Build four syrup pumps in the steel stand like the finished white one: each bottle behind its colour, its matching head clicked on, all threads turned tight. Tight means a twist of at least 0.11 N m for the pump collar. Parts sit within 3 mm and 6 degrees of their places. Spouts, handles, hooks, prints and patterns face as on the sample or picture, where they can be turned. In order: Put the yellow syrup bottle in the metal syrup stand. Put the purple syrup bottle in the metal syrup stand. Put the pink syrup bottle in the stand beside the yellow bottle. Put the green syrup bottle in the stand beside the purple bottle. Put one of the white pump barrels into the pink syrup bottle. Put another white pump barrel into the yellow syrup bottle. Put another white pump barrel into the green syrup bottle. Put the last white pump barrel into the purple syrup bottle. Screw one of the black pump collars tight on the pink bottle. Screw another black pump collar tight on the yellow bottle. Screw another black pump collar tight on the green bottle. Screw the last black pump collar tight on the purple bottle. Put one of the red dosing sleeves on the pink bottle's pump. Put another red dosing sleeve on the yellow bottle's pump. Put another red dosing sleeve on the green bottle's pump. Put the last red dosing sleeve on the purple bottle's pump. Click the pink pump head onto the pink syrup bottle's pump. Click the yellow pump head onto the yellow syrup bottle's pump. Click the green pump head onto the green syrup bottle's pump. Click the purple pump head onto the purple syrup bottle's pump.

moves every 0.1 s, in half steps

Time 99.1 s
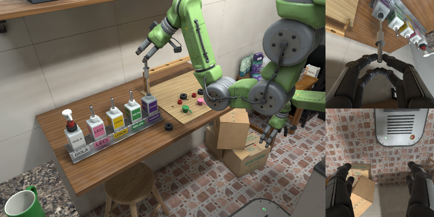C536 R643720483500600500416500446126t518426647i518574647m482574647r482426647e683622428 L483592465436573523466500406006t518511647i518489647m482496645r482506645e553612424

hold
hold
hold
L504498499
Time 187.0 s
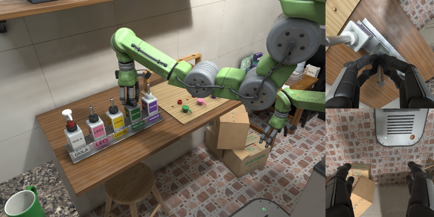C536 R643720483500600500416500446126t518426647i518574647m482574647r482426647e684622428 L469636451500600500477500403006t520511644i518489644m482487645r482514645e536595419

L504498499500594500500
L502498500500604500500
L502498500500608500500
L504498497500608500500
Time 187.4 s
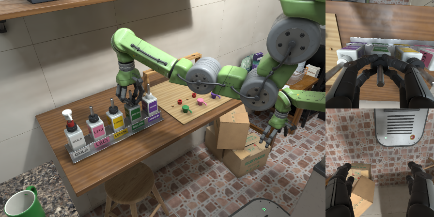C536 R643720483500600500416500446126t518426647i518574647m482574647r482426647e684622428 L469636451500600500416500445006t520511644i518489644m482487645r482514645e536591419

L504498497500606500500
Re500502500 L504498499500606500500e506474497
L502498500500608500500
L502498500500606502500
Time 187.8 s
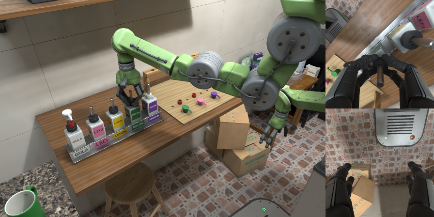C536 R643720483500600500416500446126t518426647i518574647m482574647r482426647e684622427 L469637451500600500402500520006t520511644i518489644m482487645r482514645e537586418

L502498500500606502500
L504496499500606500500e500496500
L502496498500608500500
L502498498500608500500e500506500
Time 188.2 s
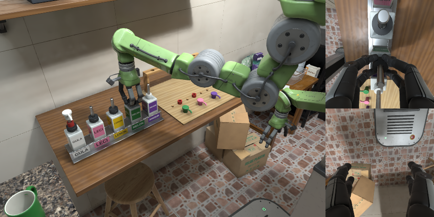C536 R643720483500600500416500446126t518426647i518574647m482574647r482426647e684623427 L469637451500600500445500584006t520511644i518489644m482487645r482514645e538585418

Re497490505 L502498500500604500500e498508500
L504498499500594500500
L502496500502580500500e502500500
L504500499502562500500
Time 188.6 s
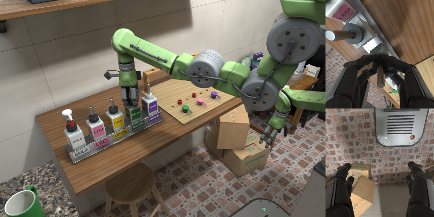C536 R643720483500600500416500446126t518426647i518574647m482574647r482426647e684622428 L469637451500600500500500600006t520511644i518489644m482487645r482514645e537585418

L502498500500544502500
L502498500500536502500
L504498499500536500500e498502500
Re498498500 L504498499500534500500
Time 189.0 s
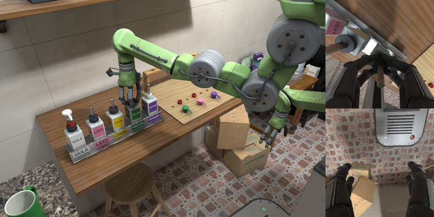C536 R643720483500600500416500446126t518426647i518574647m482574647r482426647e684622427 L469637451500600500533500594005t520510644i518489644m482487645r482514645e538585418

L502498500500534500500
L502498500500536500500
L504498499500536500500
L504498499500536500500
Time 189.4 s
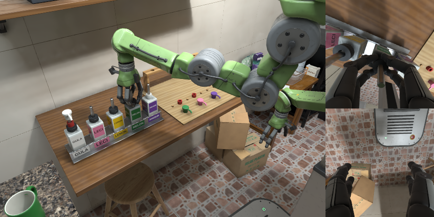C536 R643720483500600500416500446126t518426647i518574647m482574647r482426647e684622428 L469637451500600500555500583005t521509644i518488644m482489644r482515645e538584418

L504498499500534500500e500504500
Re498500500 L504498499502524500500
hold
Lt497487493i500525487m500523487
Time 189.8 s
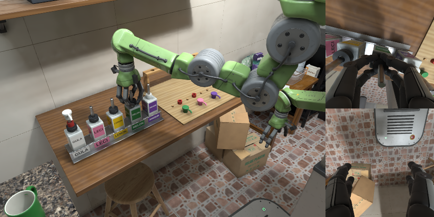C536 R643720483500600500416500446126t518426647i518574647m482574647r482426647e684622428 L469637451500600500565500576004t521508643i518488644m482490644r482515645e538584418

Lt497488494i500524488m500522488r500473487
Li500523488m500521489r500474487
Lt498494497i500516493m500513493r500481492
Lt498505500i500501499m500499499r500496498
Lt498514503i500490502m500488502r500507501
Lt497515503i500489502m500486502r500508501
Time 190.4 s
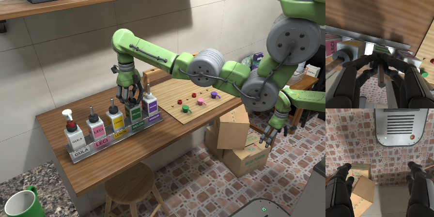C536 R643720483500600500416500446126t518426647i518574647m482574647r482426647e684622428 L469637451500600500565500576010t521512644i518486645m482487644r482517645e538584418

Lt497516503i500488502m500486502r500508501
Lt498506501i500494501m500492502r500505501
Lt499501500i500498500m500498501r500502501
Lt500498500i500501500m500501500
Lr500499500
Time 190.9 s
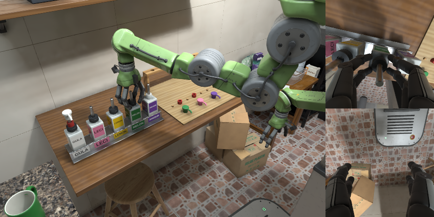C536 R643720483500600500416500446126t518426647i518574647m482574647r482426647e684622428 L469637451500600500566500575032t518524647i518476647m482475647r482524647e538584418

hold
Lm500501500
hold
L502494500
L502476500
L502456500
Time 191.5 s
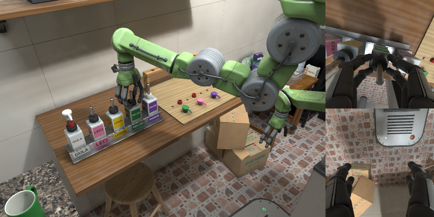C536 R643720483500600500416500446126t518426647i518574647m482574647r482426647e684622428 L469635451500600500566500575031t518524647i518477647m482476646r482524647e537583418

L504438499e496474503
L506430499t500501500i500498500m500499500r500501500e493476505
L508422503500496502500
L515422508500490502500
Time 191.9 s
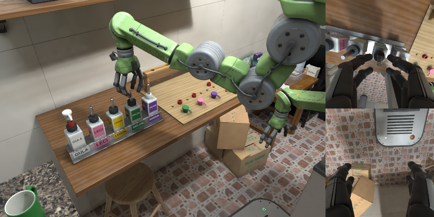C536 R643720483500600500416500446126t518426647i518574647m482574647r482426647e684622428 L469621452500600501565500576033t518524647i518475647m482476646r482524647e537577419

L531436518500488502500m500499500e513474508
L548460527500486500500e525494508
L568486539502484502500
L582502549502480502500
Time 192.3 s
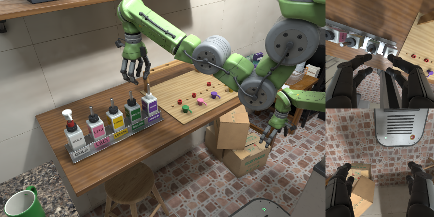C536 R643720483500600500416500446126t518426647i518574647m482574647r482426647e684622428 L478612457498600501557500582034t518525647i518475647m482475647r482525647e543575420

L593516553502476502500
L595522557503472504500
L595526557503470504500
L593528555503470504500
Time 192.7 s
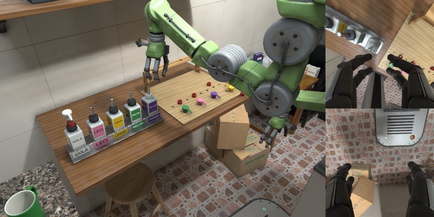C536 R643720483500600500416500446126t518426647i518574647m482574647r482426647e684622428 L498616470494600503540500592034t518525647i518475647m482475647r482525647e555583421

L593530555503468504500
L593530555503468504500
L593530555503466504500
L593530555503466504500
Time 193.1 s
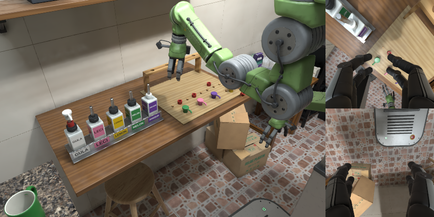C536 R643720483500600500416500446126t518426647i518574647m482574647r482426647e684622428 L517623482490599502517500599034t518525647i518475647m482475647r482525647e565592424

L593528555501466506500
L593530553501466506500e533518519
L591530555501464504500e533508521
L591530555501464504500e532502528
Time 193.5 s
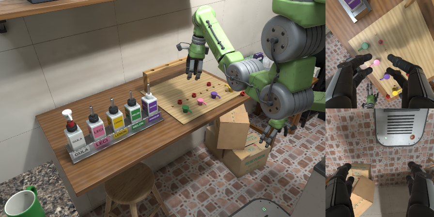C536 R643720483500600500416500446126t518426647i518574647m482574647r482426647e684622428 L534628492485599500495499600034t518525647i518475647m482475647r482525647e572597428

L591528555501466506500e531498532
L591530553501466506500e532494536
L593530553501466506500e533494544
L593530555501466504500e531496548
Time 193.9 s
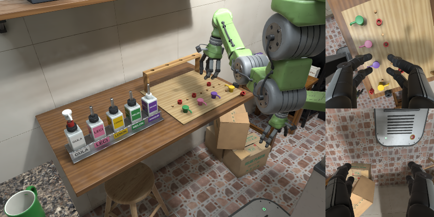C536 R643720483500600500416500446126t518426647i518574647m482574647r482426647e683622428 L555636506481598494467499594034t518525647i518475647m482475647r482525647e579595436

Re500500498 L591528555501468504500e532502556
L589528556501470504500
L589530554501470504500
L589532554501472504500
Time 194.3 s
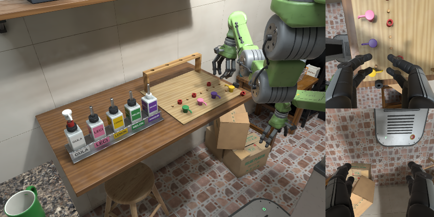C536 R643720483500600500416500446126t518426647i518574647m482574647r482426647e684622428 L575643518479597489447499585034t518525647i518475647m482475647r482525647e586595449

L589534554501474504500
L586538552500476502500
L578542547500480500500
L564544539500484500500
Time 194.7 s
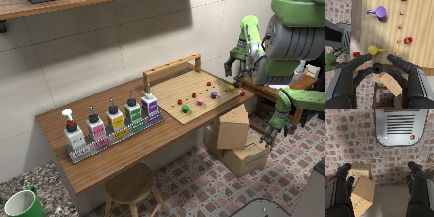C536 R643720483500600500416500446126t518426647i518574647m482574647r482426647e684622428 L593651529479596483433498574034t518525647i518475647m482475647r482525647e595593463

L542540526502490500500
L522534513
L507520503
hold
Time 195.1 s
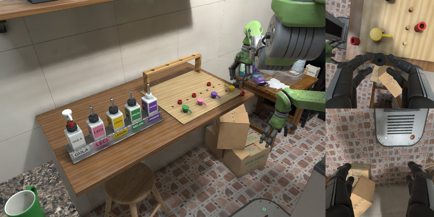C536 R643720483500600500416500446126t518426647i518574647m482574647r482426647e684622428 L600658533479596482430498571034t518525647i518475647m482475647r482525647e599591468

hold
hold
hold
hold
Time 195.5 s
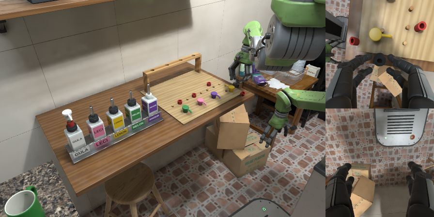C536 R643720483500600500416500446126t518426647i518574647m482574647r482426647e684622428 L599659533480596483430498571034t518525647i518475647m482475647r482525647e599591468

L497500496
hold
hold
L497496496
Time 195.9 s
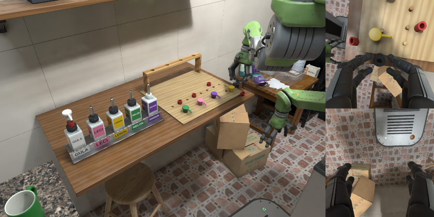C536 R643720483500600500416500446126t518426647i518574647m482574647r482426647e684622428 L599659533480596483430498571034t518525647i518475647m482475647r482525647e598591468

hold
hold
L499514496500500502500
L497528494
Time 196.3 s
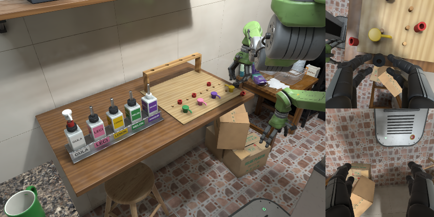C536 R643720483500600500416500446126t518426647i518574647m482574647r482426647e684622428 L599659533480596483430498571034t518525647i518475647m482475647r482525647e598592468

L497532492500498502500
L497524492
L499512494
hold
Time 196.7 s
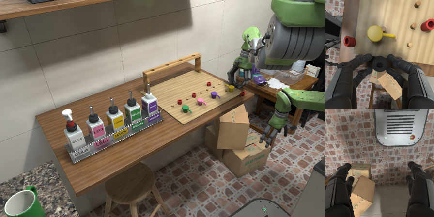C536 R643720483500600500416500446126t518426647i518574647m482574647r482426647e684622428 L598665532479596483429497570034t518525647i518475647m482475647r482525647e598593468

hold
Lt500497500i500503500m500503500r500497500
Lt500492500i500508500m500508500r500491500
Lt500498499i500503499m500503499r500497499
Lt500491497i500514496m500514496r500486496
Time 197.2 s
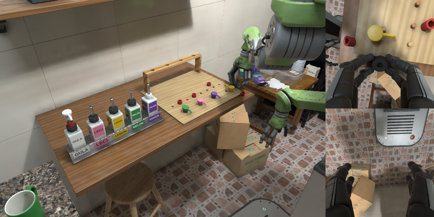C536 R643720483500600500416500446126t518426647i518574647m482574647r482426647e684622428 L598665532479596483429497570025t518520647i518479647m482479647r482520647e599593468

Lt500496500i500503500m500503500r500497500
Lt500497501i500503501m500502501r500497501
Lt500500501i500503500m500502500r500497500
Lt500491496i500517493m500516493r500484493
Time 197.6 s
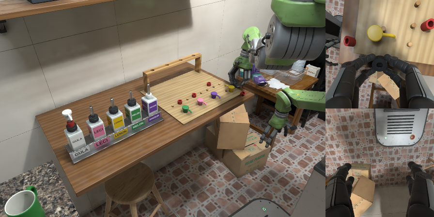C536 R643720483500600500416500446126t518426647i518574647m482574647r482426647e684622428 L598665533479596483429497570018t518517647i518483646m482483646r482516646e599593468

Lt500487494i500522490m500521491r500479490
Lt500487494m500518492r500480490
Lt500488494m500515493
Lt499487494i500520491m500513494
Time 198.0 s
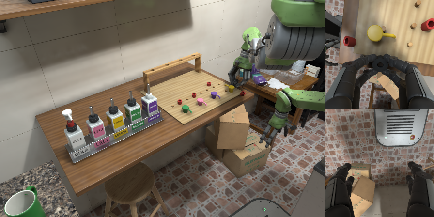C536 R643720483500600500416500446126t518426647i518574647m482574647r482426647e684622428 L598665532479596483429497570013t519515645i518486645m482490644r482512644e599593468

Li500521490m500513494
Lt499487494i500522490m500514494r500482492
Li500522489m500514493r500481491
L500496498t499486494i500523489m500515493
L502480500t499486493i500524488m500516492r500480490
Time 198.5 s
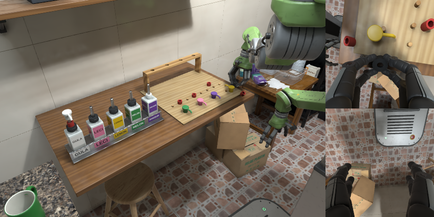C536 R643720483500600500416500446126t518426647i518574647m482574647r482426647e684622428 L598665533479596483429497570013t519514645i518486645m482490644r482511644e599593468

L502462502500494500500t499485493
L493450497502482500500t499485492i500525487m500517492r500479489
L476446485502470498500
L451446471502454498500t499483492i500527486m500519491r500477488
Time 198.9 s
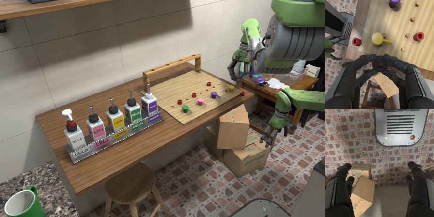C536 R643720483500600500416500446126t518426647i518574647m482574647r482426647e684622428 L596654532482597481419497558012t519514644i518486645m482490644r482511644e597592467

L431444459502438498500t499483492
L418448449504424497500
L409450447504414497500i501527486m501518491
L407456443504406499500
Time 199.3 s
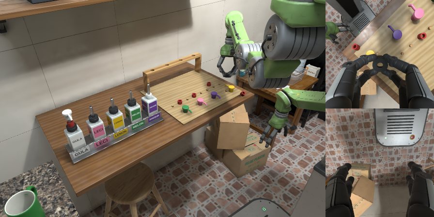C536 R643720483500600500416500446126t518426647i518574647m482574647r482426647e684622428 L579643522496598479400497505012t520514644i518486645m482490644r482511644e585595460

L409458443504402499500
L413464444504400501500
L415466446504400501500
L415468446502400502500i501527485m501518491r501476487
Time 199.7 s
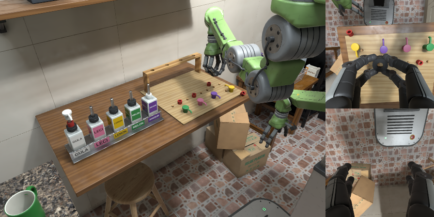C536 R643720483500600500416500446126t518426647i518574647m482574647r482426647e684622428 L561636511509599486422499438012t520514644i518486645m482490644r482511644e574591448

Re500502502 L418470447503400504500e465460442
L420472449503400506500e474470443
L422472451503400506500i501527486m501517492r501476488e477498453
Re498500500 L422476449499400506500t498483492i501527486m501517492r501476488e476518461
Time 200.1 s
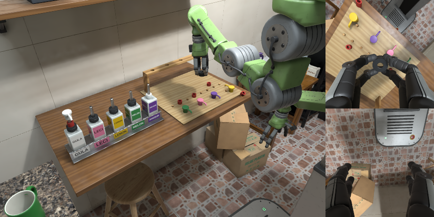C536 R643720483500600500416500446126t518426647i518574647m482574647r482426647e684622428 L546631502513599496475499403011t520514644i518486644m482490644r482511644e568587436

L422474451499400506500i501527486m501517492r501476488e479514465
L422474451499402506500i501527485m501517491r501476487
L422478449497402507500i501527485m502517491r501476487
L420478447495402507500i501527486m502517492r502477487
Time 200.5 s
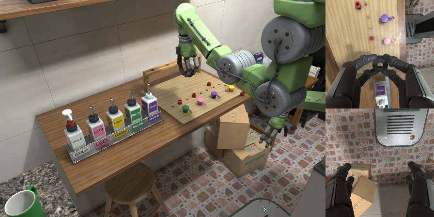C536 R643720483500600500416500446126t518426647i518574647m482574647r482426647e684622428 L527625490508600504554499416011t520514644i518486644m482490644r482511644e563590429

L416478448495402507500i502527486m502517492r502476487
L413478446495402505500i502527486m502517492r502476487
L409478443495404505500i502527486m502517492r502476487
L406480441495410505500i502527486m502517492r502477487
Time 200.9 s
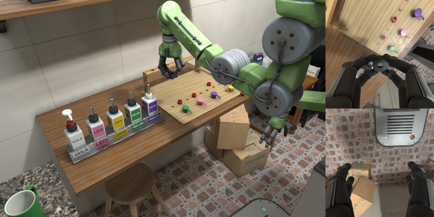C536 R643720483500600500416500446126t518426647i518574647m482574647r482426647e684622428 L510621480503600504593499464011t520514644i518486644m482490644r482511644e557588425

L406480441494416503500i502527486m502517492r502477487
L409482445494426501500i502527485m502517492r502477487
L416486448494438501500i502527485m502517492r502477487
L435492459496460503500i502527485m502516492r502477487
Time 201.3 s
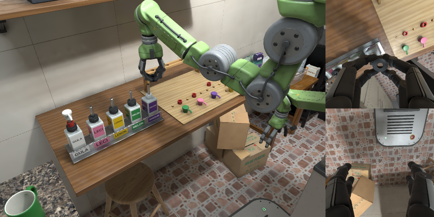C536 R643720483500600500416500446126t518426647i518574647m482574647r482426647e684622428 L489618467501600500597499522011t520514644i518486644m482490644r482511644e547583424

L457498472498482502500i502527485m502516492r502477487
L482498486i502527485m502516492r502477487
L497498496500500502500i502527485m502516492r502477487
Li502527485m502516492r502477487
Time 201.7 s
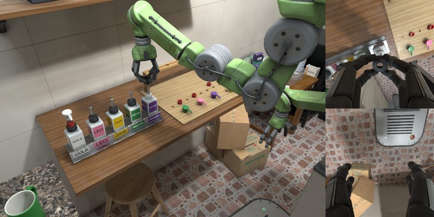C536 R643720483500600500416500446126t518426647i518574647m482574647r482426647e684622428 L484618464500600500596500527012t520514644i518486644m482490644r482511644e544583424

Li502527485m503516492r502477487
Lt498483491i502527485m503516492r502477487
L502498498i502527485m503516492r502477487
L504500497i502527485m503516492r503477487
L508504497i503527485m503516492r503477487
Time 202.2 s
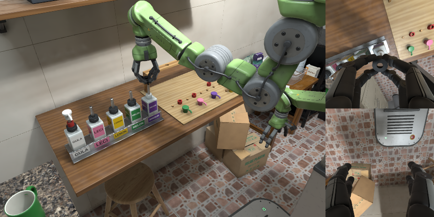C536 R643720483500600500416500446126t518426647i518574647m482574647r482426647e684622428 L485618464500600500596500526011t520513644i518486644m482490644r482511644e544583424

L508504497i503528485m503516492r503477487
L506502497i503528485m503516492r503477487
L504504497i503528485m503516492r503477487
L502514498i503528485m503516492r503477487
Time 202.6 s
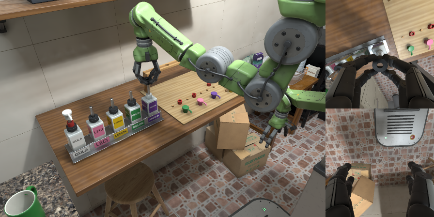C536 R643720483500600500416500446126t518426647i518574647m482574647r482426647e684622428 L486619464500600500596500526011t520513644i518486644m482490644r482511644e545585423

L502522498i503528485m503516492r503477487
L502528498i503528485m503516492r503477487
L502532500i503528485m503516492r503477487
L502534500i503528485m503516492r503477487
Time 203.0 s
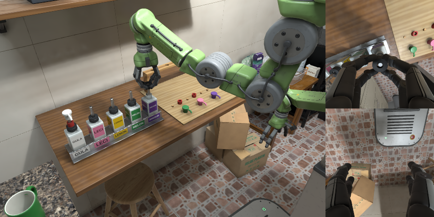C536 R643720483500600500416500446126t518426647i518574647m482574647r482426647e684622428 L485625464500600500596500526011t520513644i518486644m482490644r482511644e545590423

L502534498i503528485m503516492r503477487e504524497
L502534498i503528485m503516492r503477487
L502530498i503528485m504516492r503477487
L502522498i503528485m504516492r503477487
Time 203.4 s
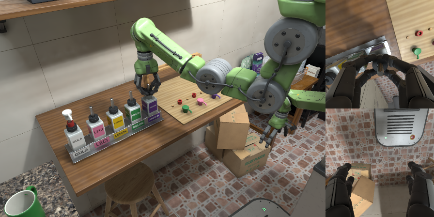C536 R643720483500600500416500446126t518426647i518574647m482574647r482426647e684622428 L485633464500600500596500526011t520513644i518486644m482490644r482510644e545595423

L504514497t497484491i503528485m504516492r503477487
Li503528485m504515492r503477487
Li503528485m504515492r504477487
L502498500i504528485m504515493r504478488
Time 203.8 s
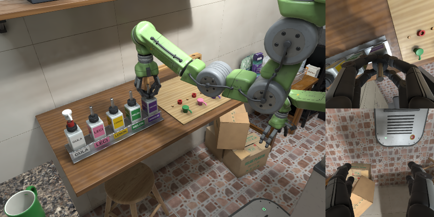C536 R643720483500600500416500446126t518426647i518574647m482574647r482426647e684622428 L485635464500600500596500526012t519514644i518486644m482490644r482510644e546597422

Li504528485m504515493r504478488
L502498500500512500500i504528485m504515493r504478488
L502498500500532500500i504528485m504515493r504478488
L502498500502560500500i504528485m504515493r504478488
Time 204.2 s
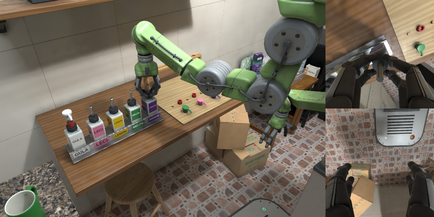C536 R643720483500600500416500446126t518426647i518574647m482574647r482426647e684622428 L485635464500600499599500510012t519514644i518486644m482490644r482510644e546596423

L504498499502588500500i504528485m504515493r504478488
L504498499500606500500t498483491i504528485m504515493r504478488
Re500502500 L504498499500612500500i504528485m504515493r504478488e505474495
L502498500502612500500i504528485m504515493r504478488
